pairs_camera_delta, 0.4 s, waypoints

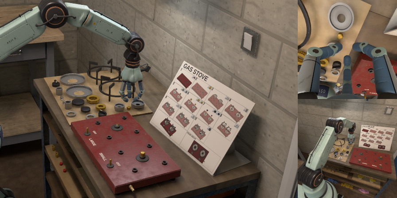R -79 -6 1981, -7 89 45, 22 45 -86, 27, tips 0 -21 147, 18 11 146, -19 11 147. Base. Camera 988, 7 -89 -46

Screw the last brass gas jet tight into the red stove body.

position x=-4 y=+27 z=+27 rotation rx=+0.6 ry=-1.0 rz=-1.0 index index_x=+0 index_y=+0 index_z=+0 middle middle_x=+0 middle_y=+0 middle_z=+0 | base forward=+0 left=+0 turn_left=+0.0
